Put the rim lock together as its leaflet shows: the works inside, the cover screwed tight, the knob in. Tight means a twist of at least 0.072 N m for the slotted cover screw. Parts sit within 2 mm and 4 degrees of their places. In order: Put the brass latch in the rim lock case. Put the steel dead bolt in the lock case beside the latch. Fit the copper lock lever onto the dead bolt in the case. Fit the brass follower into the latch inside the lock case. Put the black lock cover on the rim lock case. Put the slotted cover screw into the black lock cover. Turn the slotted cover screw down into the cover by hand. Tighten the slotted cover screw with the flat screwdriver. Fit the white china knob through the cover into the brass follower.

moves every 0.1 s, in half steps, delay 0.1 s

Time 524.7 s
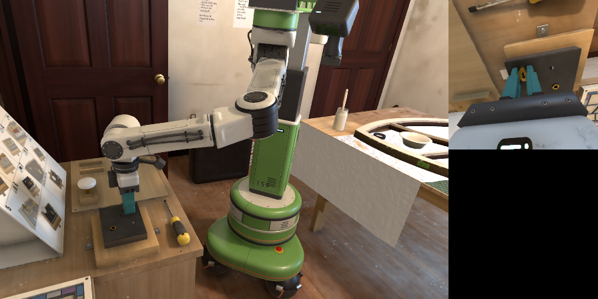C526 R443637425500600500542500409017e523559422

R502500500500500500510
R502500500500500500506
hold
R500500500
hold
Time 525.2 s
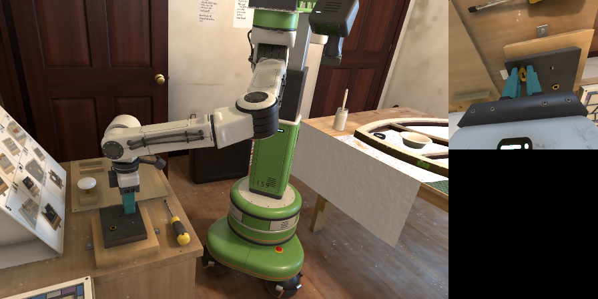C526 R443637425500600500541500409022e523559422

hold
R500494502
R500482502
R492462506
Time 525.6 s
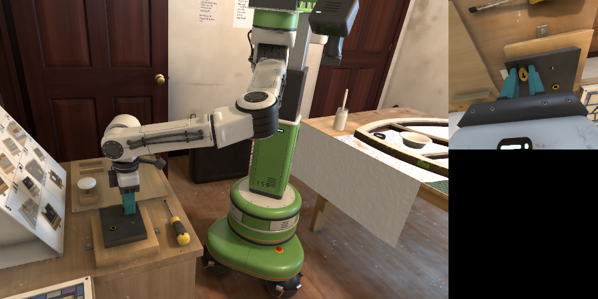C526 R443636425500600500541500409023e523559422

R476438520
R454434540e460462502
R432456561e432474513
R417480573e414488523
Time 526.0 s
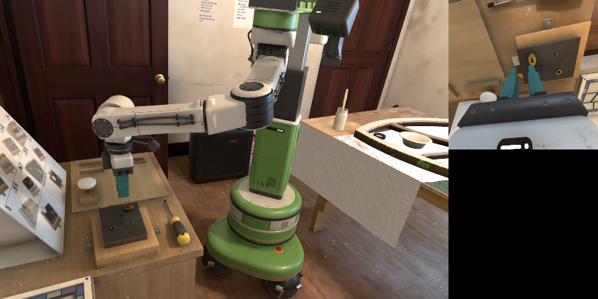C526 R436625431500600500542500409023e519553422

R411498577
R411504577
R411508579
R413510579e404506553
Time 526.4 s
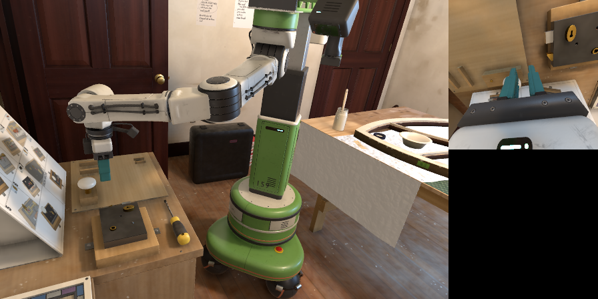C526 R416624449500600500542500409023e495554431

R415518577e408506559
R423526567
R436540554
R456548538
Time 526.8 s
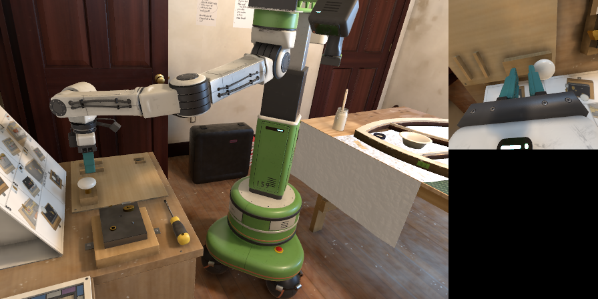C526 R400630463501600500542500409023e479557444

R476548522
R490536508
R496518502
hold
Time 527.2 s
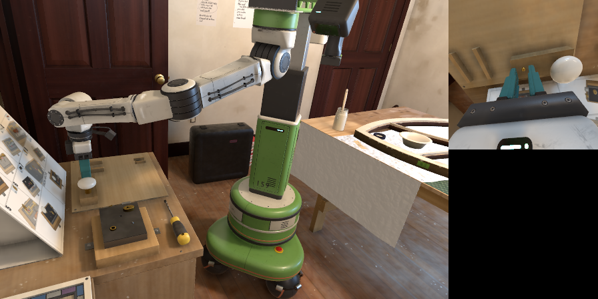C526 R397638466500600500542500409023e475561449

hold
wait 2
R502504498
R502508498
R502510498
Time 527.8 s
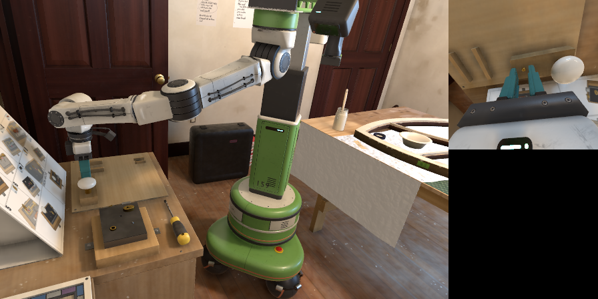C526 R397638466500600500541500409023e475562449

R502510500
R500510502
R500508500
R500504500
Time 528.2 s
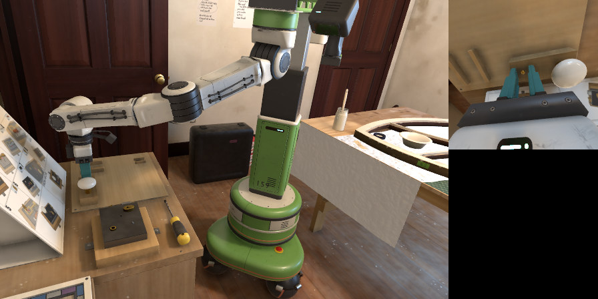C526 R397641466500600500542500409023e475563449

R500502500
R500504502
R500504502
R500500500
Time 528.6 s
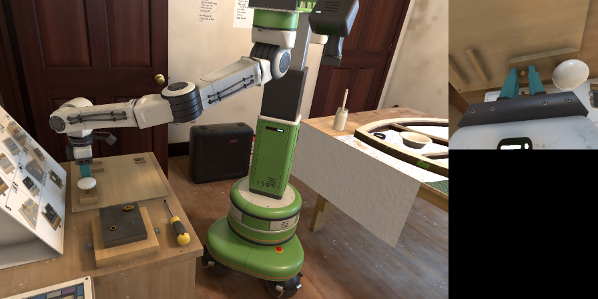C526 R397641466500600500542500409023e475564449

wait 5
R500500500500500500476
hold
hold
hold
R500500502
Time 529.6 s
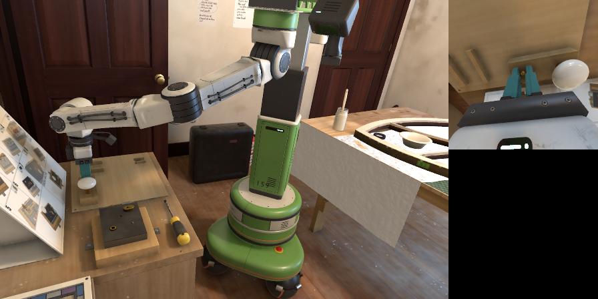C526 R397641466500600500542500409008e475564449

hold
R500498500
R500484500
R502464500500496500500
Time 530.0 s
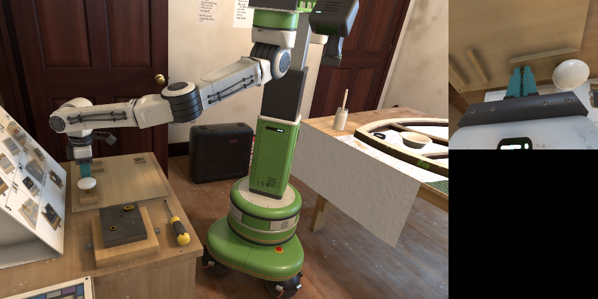C526 R397640466500600500542500409008e475563449

R510436490498472500500
R524416476500442500500
R540422458500422500500e546460452
R552446444500414500500e556472450
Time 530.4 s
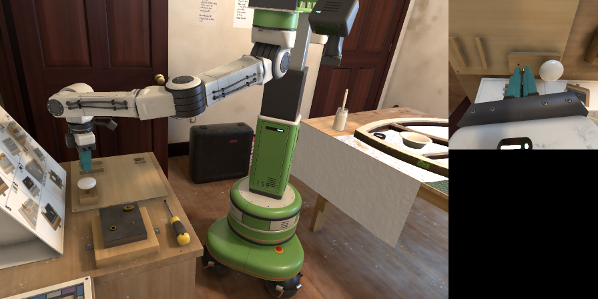C526 R400627463500600500565500424008e478558445

R556470438500410498500e562482454
R558484438502410498500e560496460
R556490440500410500500e558498464
R554492440500410500500e558500468
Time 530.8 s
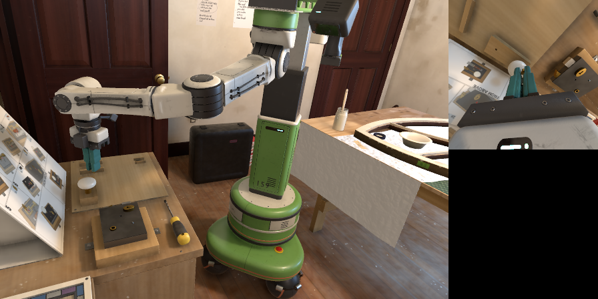C526 R411621450500600500598500478008e490554435

R554494442500410500500e560498470
R554494442500410500500
R556494442500410500500
R556494440500410498500
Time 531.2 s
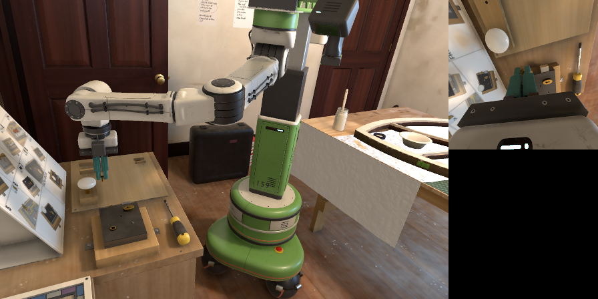C526 R422620437500600500591500542008e503554428

R558502438500410498500e558504482
R558510438500410500500e558504484
R554528442500416500500e554518490
R546546450500424500500e544530496
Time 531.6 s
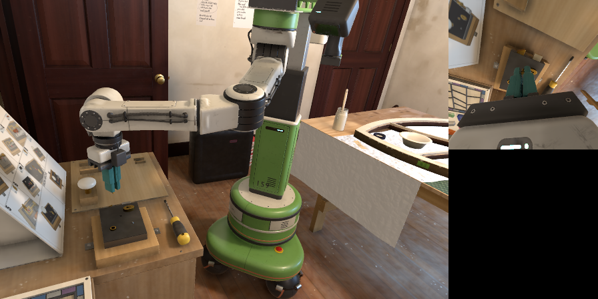C526 R436622423500600500541499591008e518556423

R530554468498440500500e526530500
R516550486498458500500
R504532496500478500500
hold
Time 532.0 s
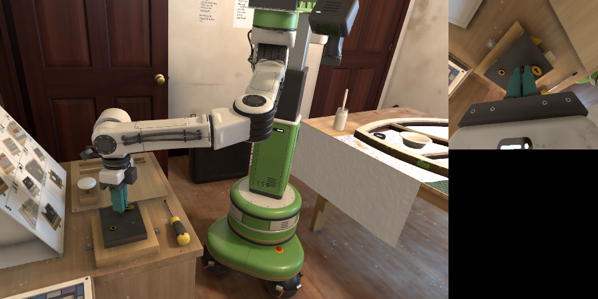C526 R440632418500600500510500599008e521561423

R500500500
hold
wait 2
R498500500
R498504500498502500500
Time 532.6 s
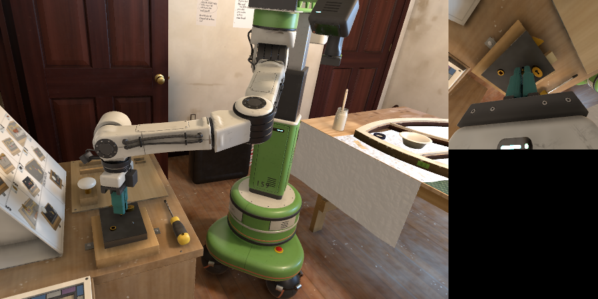C526 R440632418500600500509500600008e521563424

R498506500
R500506500
R500504500
R500506500
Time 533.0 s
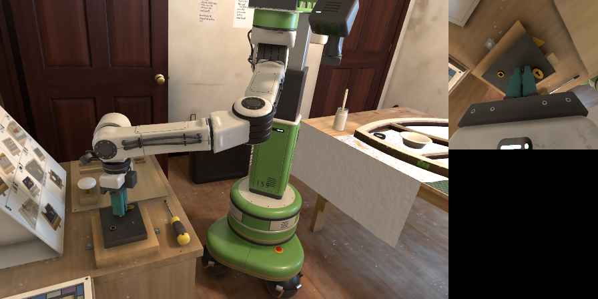C526 R439634418500600500510500600008e521563424

R500506500
R500506500
R500504500
R500506500
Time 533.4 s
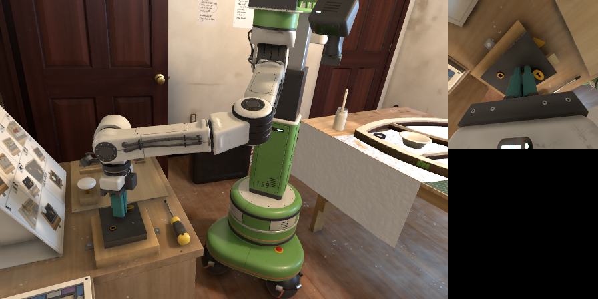C526 R439635418500600500510500600008e521564424

R500506500
R500506502
hold
R500500500
hold
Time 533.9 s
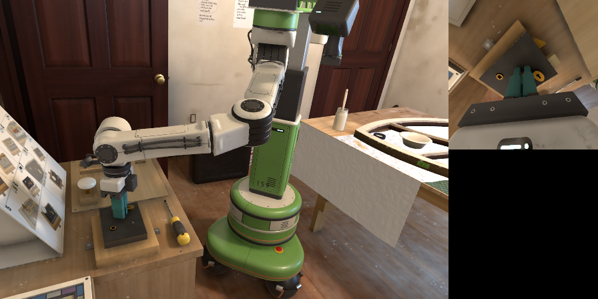C526 R439636418500600500510500600008e521564424

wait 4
R500498500500548500500
R498498500500596500500
R498498500500620500500e498484496
R498498500500622500500
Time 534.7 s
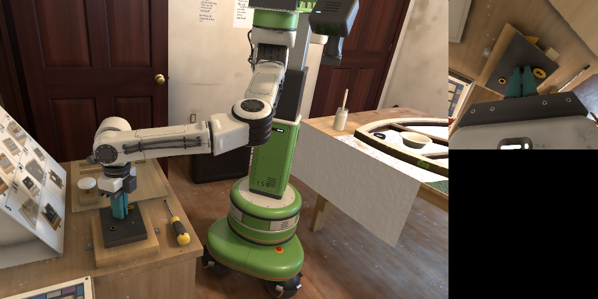C526 R439636418500600500542500591008e521564424

R500498500500622500500
R498498500500622500500e498488498
R498498500500622500500
R498498500500622500500e496488498
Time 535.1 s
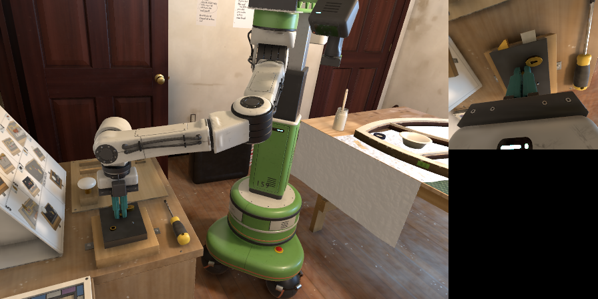C526 R439636418500600500599500515008e520561424

R498498500500622500500
R498498500500622500500e496488498
R498498500500622500500
R498498500500622500500
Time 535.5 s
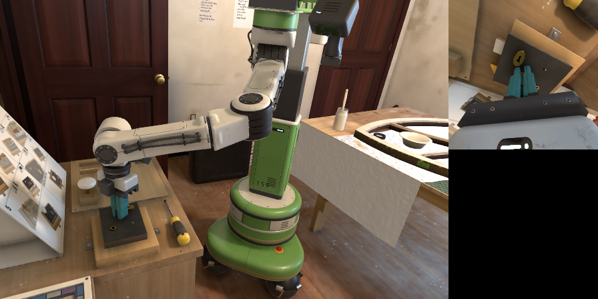C526 R439636418500600500575500434008e520559423

R498498500500622500500e498492500
R498498500500622500500
R498498500500622502500e498490498
R498498502500622502500
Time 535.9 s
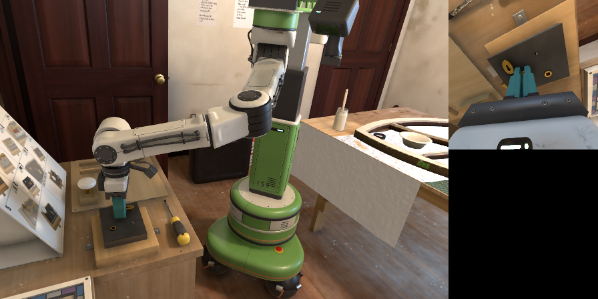C526 R439636418500600500497500400008e519558423

R498498502500624502500e498490498
R498498502500624500500
R498498502500622500500
R500498500500622500500e500496500
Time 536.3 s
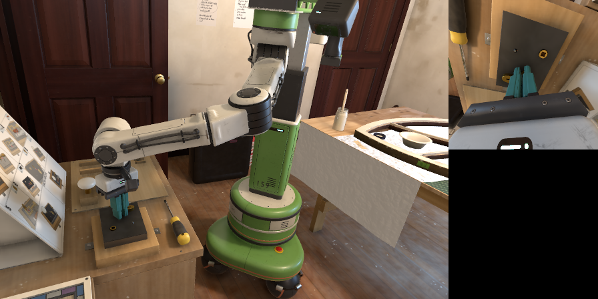C526 R439636418501600500421501439008e519557423

R500498500500622502500
R500498500500622502500e500492498
R500498500500622500500
R500498500500614500500
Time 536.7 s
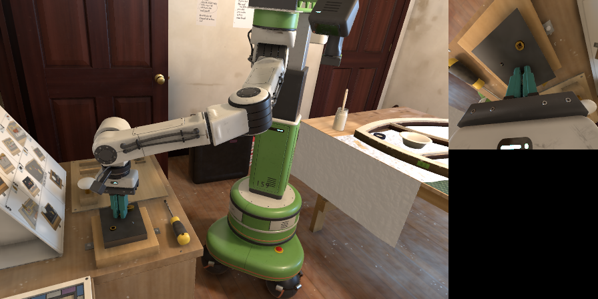C526 R439636418500600500402500521008e519556423

R498498500500574500500e500496500
R498498500500530500500
hold
hold
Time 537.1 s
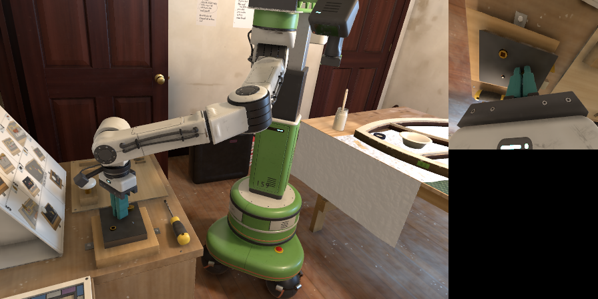C526 R439636418501600500421500561007e519556423

R500498500500498502510
R500498500500498502504
hold
hold
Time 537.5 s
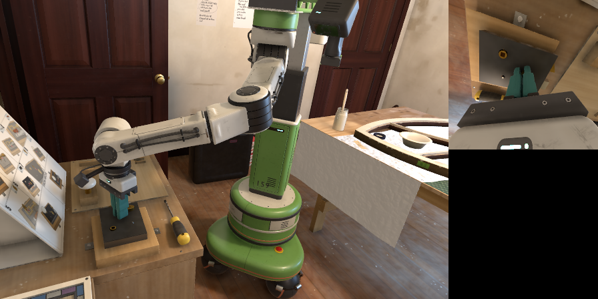C526 R439636418500600500421500561007e519556423

hold
hold
R500498500500492500500
R500492502500454500500
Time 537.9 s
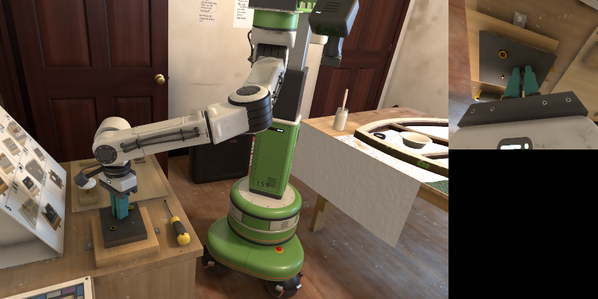C526 R439636418500600500421500561011e519556423

R500486502500412500500e500490498
R500488500500386500500
R500494500500380498500
R500500500500378500500e498508502
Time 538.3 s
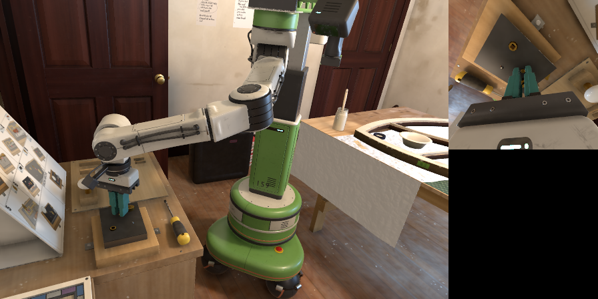C526 R439634418500600500400500501011e519555423

R500498500500378500500
R500498500500378500500e500500500
R500502500500378500500
R498500500500378500500e498502500
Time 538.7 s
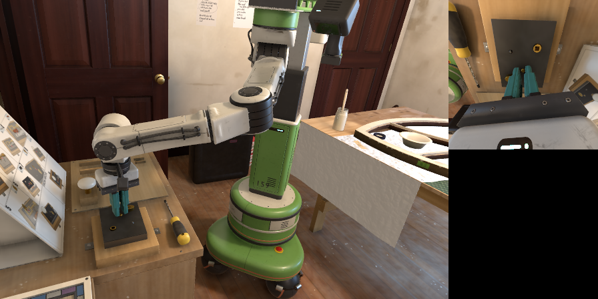C526 R439634418500600500435500424011e520556423

R500498500500376500500
R500498500500376500500e500504500
R500500500500378500500
R500500500500378500500e500502500
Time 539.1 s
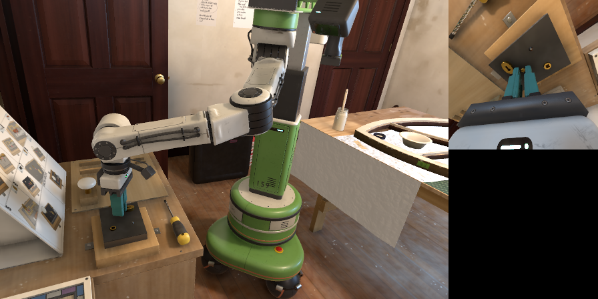C526 R439634418500600500507500400011e520557423

R502500500500378500500
R502498500500378500500
R500500500500378500500e502508502
R500498500500378500500
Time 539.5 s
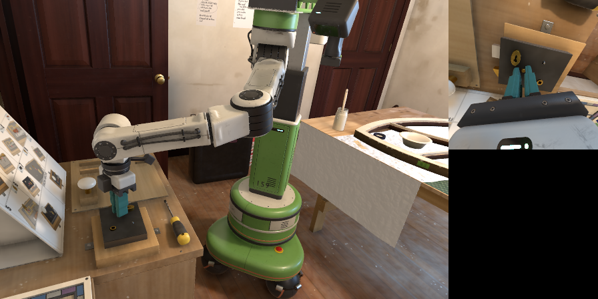C526 R439634418500600500587500451011e520559423

R500500500500378500500e502506502
R502500500500378500500
R500498500500378500500e500502500
R500498502500378500500
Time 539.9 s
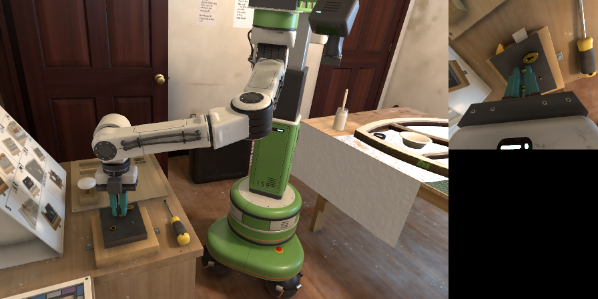C526 R439634418500600500597500525011e520560423

R500500500500378500500
R500508500500380502500e504512502
R502514500500390500500
R502512502500430500500
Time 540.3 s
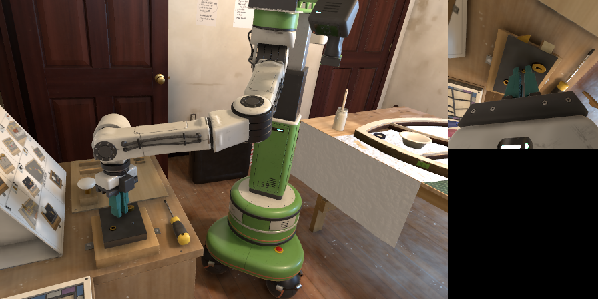C526 R439634418500600500543500590011e520562424

R500504502500472500500
hold
hold
hold
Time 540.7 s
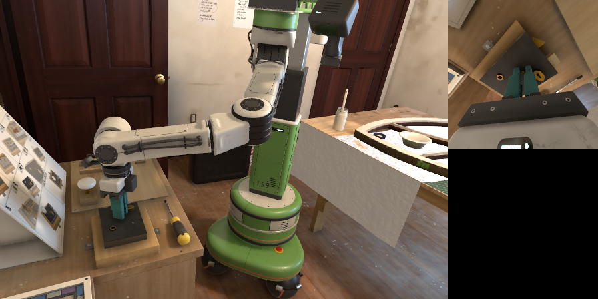C526 R439636418500600500513500599011e521564424

R500500500500500500488
hold
hold
hold
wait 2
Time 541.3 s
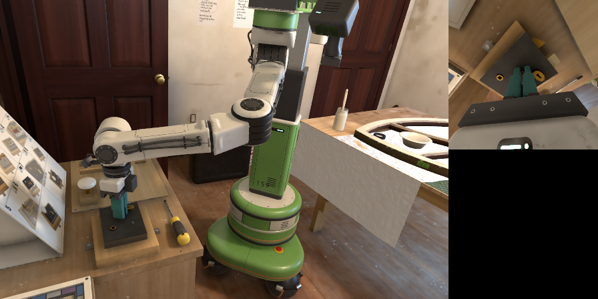C526 R439636418500600500513500599008e521564424

R500498500500526500500
R500498500500572500500
R500500500500608500500e498488498
R500498500500620500500
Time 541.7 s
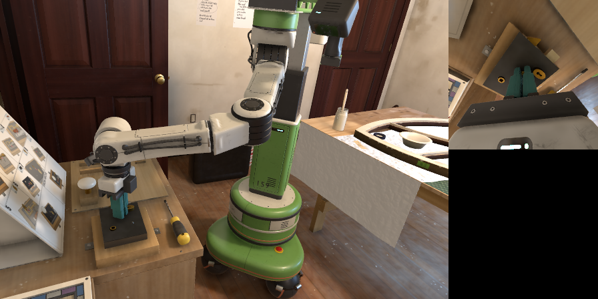C526 R439636418500600500535500594007e521564424

R500498500500620500500e498488498
R498500500500620500500
R498500500500622500500e498488498
R498498500500622500500
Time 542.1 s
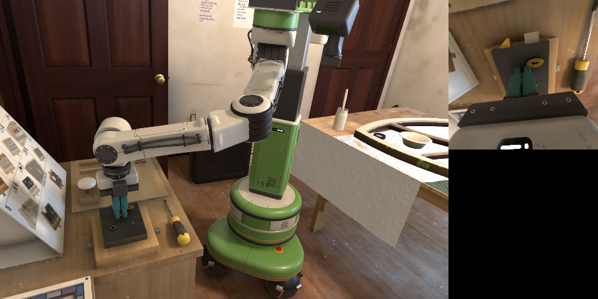C526 R439636418500600500594500534007e520561424

R498498500500622500500e498488498
R498500500500622502500
R498498500500622502500e498490498
R498498500500620500500
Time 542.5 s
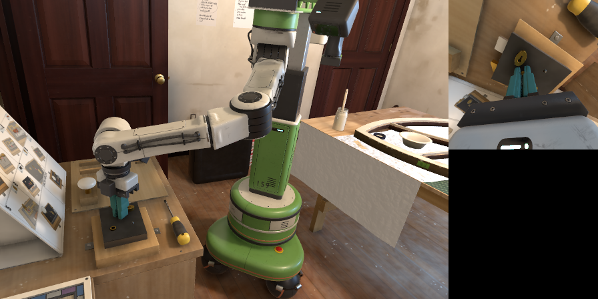C526 R439636418500600500580500441007e520559423

R498498500500620500500
R498498500500622502500e498490498
R498498500500622502500
R498498500500622502500
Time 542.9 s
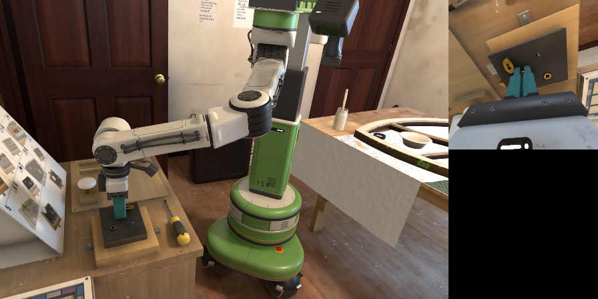C526 R439636418500600501506501400007e519558423

R498498500500622500500e498494500
R498498502500622500500
R498498502500620502500e498494500
R498500502500620502500
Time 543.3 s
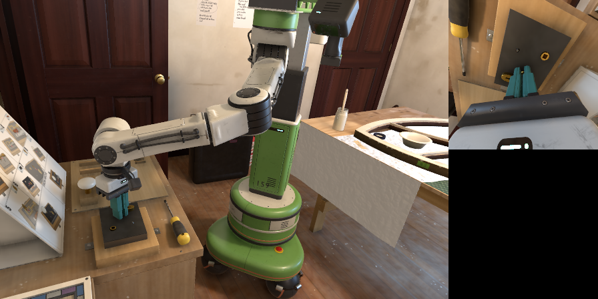C526 R439636418501600501435501424007e519557423

R498500502500622502500e500492498
R500498502500622500500
R500498502500622500500
R500498502500622500500e500496500
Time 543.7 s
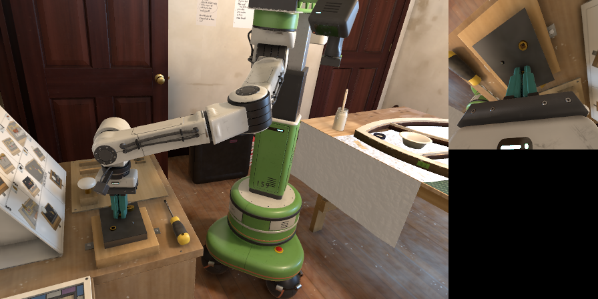C526 R439636418501600500400501500007e519556423

R500498502500596500500
R500498502500548500500
R500498502502514500500
hold
